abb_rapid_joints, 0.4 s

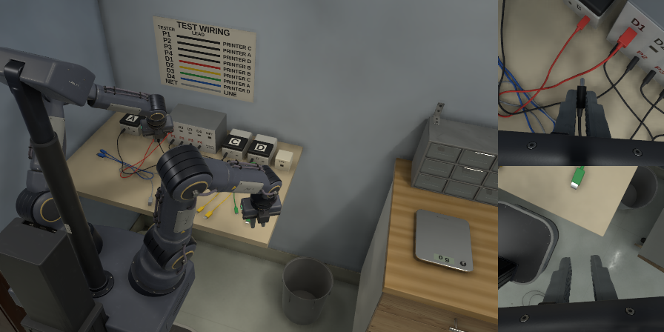R joints 28 -9 -10 125 -8 48 -66, 275 -385 135, 18 11 -98, 49 -87 0, 22. L joints -16 41 12 90 -58 60 92, 558 100 128, 34 25 -91, 58 -81 0, 10. Torso joints 517. Base. Camera -548 -595 1116, 72 21 -66, 31 -95 3
T_ROB_R: MoveAbsJ [28.5,-9.4,-10.5,124.8,-7.8,47.9,-66.1], vmax, fine, tool0;
T_ROB_R: g_MoveTo 21.5;
T_ROB_L: MoveAbsJ [-15.7,41.5,12.0,89.6,-58.3,60.1,91.9], vmax, fine, tool0;
T_ROB_L: g_MoveTo 9.5;
Set_torso [516.6];
Set_base [0.0,0.0,0.0];

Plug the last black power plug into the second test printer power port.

T_ROB_R: MoveAbsJ [28.5,-9.4,-10.4,124.8,-7.9,47.9,-66.0], vmax, fine, tool0;
T_ROB_L: MoveAbsJ [2.3,39.0,16.1,89.1,-58.0,45.2,56.0], vmax, fine, tool0;
T_ROB_L: g_MoveTo 0.0;
Set_base [0.2,0.0,0.0];
